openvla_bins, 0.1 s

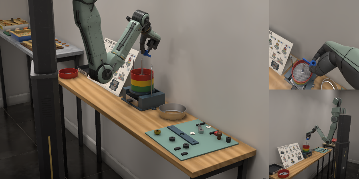R 62 -216 2428, -22 80 56, 76 -22 61, 9, tips 19 37 149, 21 76 150, 8 55 76, -14 51 68. Base. Camera 966, 0 -94 -35

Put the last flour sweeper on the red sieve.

124 128 139 129 126 127 0 128 128 128 128 128 128 128 128 128 128 128 128 128 128 128
